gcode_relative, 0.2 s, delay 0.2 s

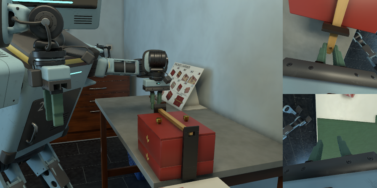R 411 -336 291, 1 0 -100, 88 -48 1, 41. L 408 285 166, -2 1 -100, -75 -66 1, 17. Base. Camera 836 -779 479, -41 88 -22, 91 43 1

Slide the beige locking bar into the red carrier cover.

T2 G91 G1 X0.8 Y-1.1 Z0.0 A0.0 B0.0 C0.0 S0.0
